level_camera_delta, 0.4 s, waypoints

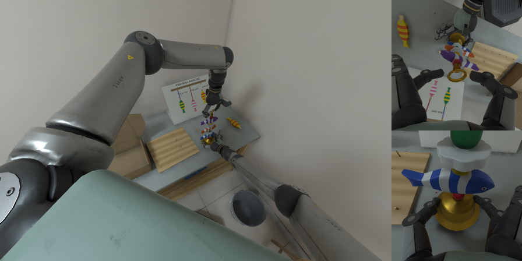R 93 779 528, -42 49 77, 84 -11 53, 64, tips 0 -42 146, 23 103 128, 0 39 147, -23 103 128. L 91 521 534, 0 100 0, -72 0 -69, 46, tips 0 33 129, 23 -101 131, 0 -31 131, -23 -102 129. Base. Head 23 52. Camera 809, 0 79 62, 100 0 0

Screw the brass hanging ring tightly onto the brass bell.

R500504499500500499485t500507500i500500500m500488499r500500500 L500501500500402500501t500500500i500498499m500500500r500500500 B500500500
